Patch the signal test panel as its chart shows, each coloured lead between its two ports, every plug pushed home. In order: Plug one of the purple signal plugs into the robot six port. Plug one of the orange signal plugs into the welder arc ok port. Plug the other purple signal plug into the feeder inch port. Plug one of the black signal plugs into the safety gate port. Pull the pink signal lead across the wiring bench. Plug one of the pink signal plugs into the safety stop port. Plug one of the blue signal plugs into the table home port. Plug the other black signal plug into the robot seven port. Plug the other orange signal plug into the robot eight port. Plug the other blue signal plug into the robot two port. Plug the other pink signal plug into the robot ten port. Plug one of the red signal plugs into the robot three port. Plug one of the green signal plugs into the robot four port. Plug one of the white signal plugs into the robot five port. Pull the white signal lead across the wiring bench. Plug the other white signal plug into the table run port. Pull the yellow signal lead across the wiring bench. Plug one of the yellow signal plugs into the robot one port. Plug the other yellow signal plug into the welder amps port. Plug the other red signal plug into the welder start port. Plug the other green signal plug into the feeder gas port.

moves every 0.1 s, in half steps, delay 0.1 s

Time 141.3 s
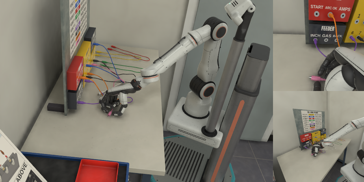C534 R490733540479587455409500542006t524547655i525587657m509561605r486557593l470555585e614625597

R500502500t500503500i500495500
R500502500i500495500
Rt500500499i501497499
Rt501507497i502492496m500500497r500501497l501501497
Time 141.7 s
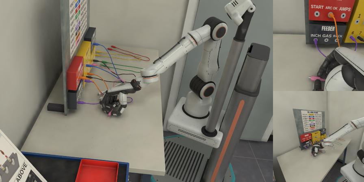C534 R490733540479587455409500542000t525551655i526581657m509561605r486557593l470555585e614625597

Rt501513494i502487493m500499495r500500496l501501496
R503492504t501514494i502486493r500500496
R505478509t501514494m500500495r500500496l501501496
R504456515497502501500t501513494i502488494m500500495r500500496
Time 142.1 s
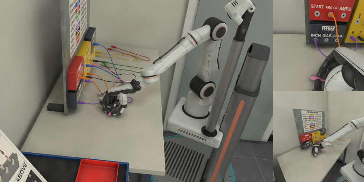C534 R490733540479587455409500542000t525551654i526579656m509561601r486557590l470556581e614625597

R503436517498506499500t500508496i501492496m500500496r499501496l501501497
R502420519500514500500t500507497i501493497m500500496r499501496l500501497
R499410520501520498500t501509496i502492496m500500496r500501496l500501497
R497400525501526498500t501511495i502490495m500500496r500501496l500501497
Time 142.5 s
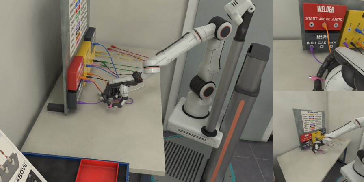C534 R490720543476586456412500547000t525551654i526579656m509561595r486558585l470558577e622625600

R496400527501528498500t501512495i502489494m500501497l500501497
R494404535501530498500t501513494i502487493m500502498r499502498
R489412550503532499500t501515493i503486492m500502498
R485426566503532499500m500502498r499502499
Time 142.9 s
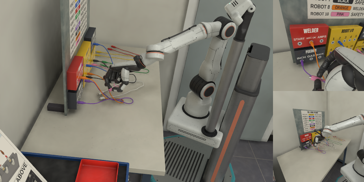C534 R489699550468587462424501565000t525552654i526579656m509562591r486559580l469559573e627625603

R481442580501532498500r500502499
R478460590501532498500
R478474596501530498500
R476486600502528501500
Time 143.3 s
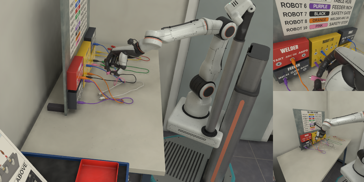C534 R485686567461587470441502581000t525552655i527579656m509564589r486561580l469559572e627625603

R475492601502526501500
R478500600503526499500
R478502600503528499500
R476510600503528499500
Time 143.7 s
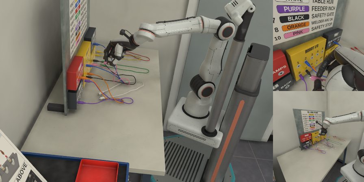C534 R480684589457588478458502591000t525552655i527579656m509564589r486561580l469559572e625625601

R475516601504530500500
R478528594504532502500
R482542587502534501500
R483560576503534499500
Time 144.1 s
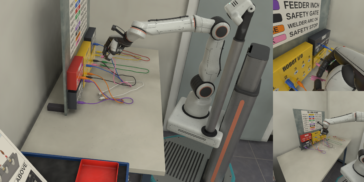C534 R475688610454588488478502598000t525552655i527579656m509564589r486561580l469559572e618625599

R484578556503534499500
R483588539503530499500
R480586528504524500500
R480570519502516501500
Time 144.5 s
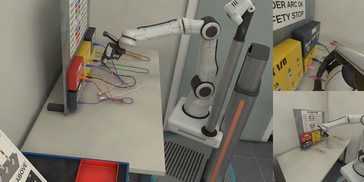C534 R471704624453588499501502600000t525552655i527579656m509564589r486561580l469559572e605626598

R480550508
R485526504502502501500
R495510502
Rt502513493i501488494
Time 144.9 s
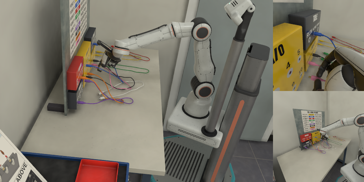C534 R466716627453588503509501600000t525552655i527579656m509564589r486561580l469559572e595628598

Rt501509496i500492497r499501499l500501499
Rt501507497i500494498
R502500501
R500500500
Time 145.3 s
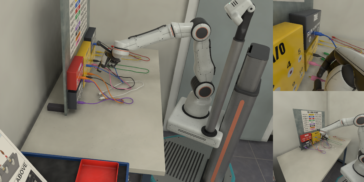C534 R466716627453588504509501600000t525552655i526579657m509564589r485562579l469560572e595628598

R494498499501500503500
R486496497
R481496497501502503500
R482496500
